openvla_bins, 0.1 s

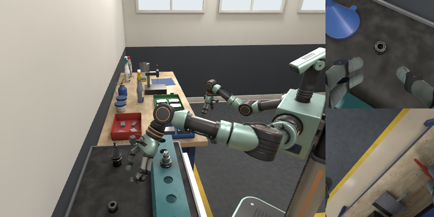R 375 25 1646, 0 90 44, -64 34 -69, 126, tips 0 -75 146, 12 74 147, -12 74 147. L -106 223 689, -49 87 8, -53 -37 77, 45, tips 0 32 145, 12 -31 147, -12 -31 147. Camera 1594, 0 -90 -44

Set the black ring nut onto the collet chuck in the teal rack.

128 128 128 128 128 128 255 128 128 128 128 128 128 128 128 128 120 141 128 131 137 127 92 128 128 128 128 128 128 128 128 128
